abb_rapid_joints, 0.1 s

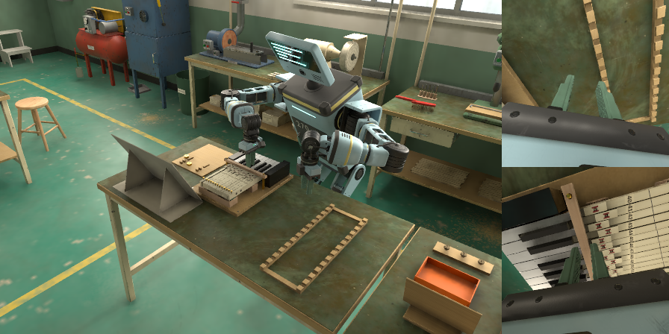R joints 117 13 -88 93 -89 92 -23, 471 4 129, 0 0 -100, 97 25 0, 18. L joints 120 69 -85 114 95 -98 32, 441 357 172, 0 0 -100, 24 97 0, 37. Torso joints 411. Base. Camera 1375 1306 1032, -49 -71 -50, -83 56 1
T_ROB_R: MoveAbsJ [116.6,12.6,-88.1,93.5,-89.5,91.9,-23.3], vmax, fine, tool0;
T_ROB_R: g_MoveTo 17.9;
T_ROB_L: MoveAbsJ [120.4,69.3,-84.7,114.4,95.2,-97.8,31.5], vmax, fine, tool0;
T_ROB_L: g_MoveTo 36.6;
Set_torso [410.8];
Set_base [0.0,0.0,0.0];

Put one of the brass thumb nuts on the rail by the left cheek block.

T_ROB_R: MoveAbsJ [117.5,18.5,-87.1,94.2,-88.5,93.2,-21.5], vmax, fine, tool0;
T_ROB_L: MoveAbsJ [120.4,69.2,-84.7,114.4,95.1,-97.8,31.6], vmax, fine, tool0;
Set_base [0.2,0.1,0.0];
